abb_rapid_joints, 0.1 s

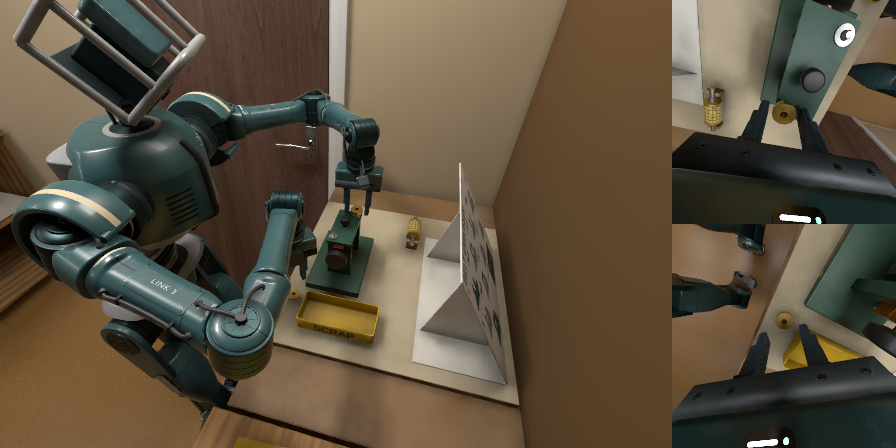R joints 81 19 -89 117 -98 92 -27, 324 -12 90, -1 0 -100, 83 56 -1, 42. L joints 88 43 -79 104 -89 100 149, 451 175 174, 0 0 -100, -100 3 0, 41. Torso joints 443. Base. Camera 512 -564 715, -12 77 -63, 99 17 2
T_ROB_R: MoveAbsJ [80.8,19.1,-89.1,117.0,-98.3,92.2,-26.7], vmax, fine, tool0;
T_ROB_R: g_MoveTo 42.1;
T_ROB_L: MoveAbsJ [88.0,42.6,-79.3,103.9,-89.1,99.6,149.4], vmax, fine, tool0;
T_ROB_L: g_MoveTo 40.6;
Set_torso [442.6];
Set_base [0.0,0.0,0.0];

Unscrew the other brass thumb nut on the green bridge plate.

T_ROB_R: MoveAbsJ [80.8,19.1,-89.1,117.0,-98.4,92.1,-26.6], vmax, fine, tool0;
T_ROB_L: MoveAbsJ [88.7,42.7,-80.3,104.0,-88.8,99.0,119.0], vmax, fine, tool0;
